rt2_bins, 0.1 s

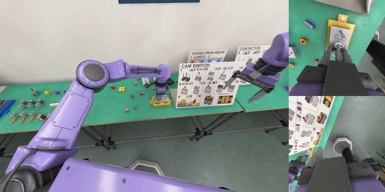R 480 -360 257, 0 0 -100, -64 -76 0, 94. L 561 -15 62, 0 0 -100, -97 -26 0, 38. Base. Camera 126 12 586, 63 10 -77, 16 -99 0

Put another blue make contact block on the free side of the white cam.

0 128 128 128 128 128 128 0 128 128 144 128 128 128 137 128 128 128
